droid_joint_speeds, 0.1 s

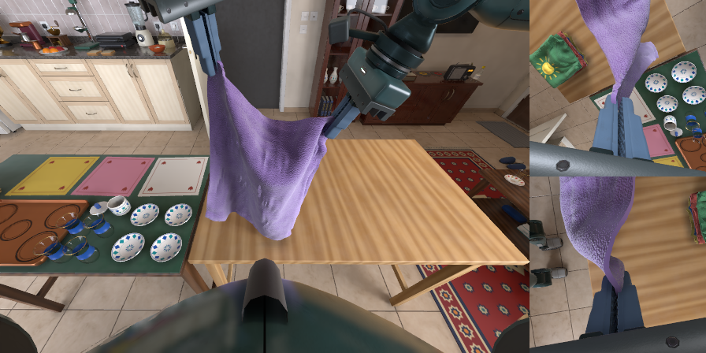R joints 126 48 -107 109 121 -71 -38, 432 -126 1230, 12 36 -92, 99 7 16, 3. L joints 132 26 -94 93 114 -96 -67, 436 80 1341, 27 0 -96, -69 70 -19, 3. Torso joints 498. Base. Head 0 45. Camera 111 0 1428, 71 0 -71, 0 -100 0

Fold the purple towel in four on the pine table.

[0.17, -0.25, 0.00, -0.17, -0.06, -0.28, 0.15, 1.00, -0.01, 0.09, -0.10, -0.01, 0.05, 0.06, 0.43, 1.00, -0.002, 0.000, 0.000, 0.00, 0.00, 0.00]
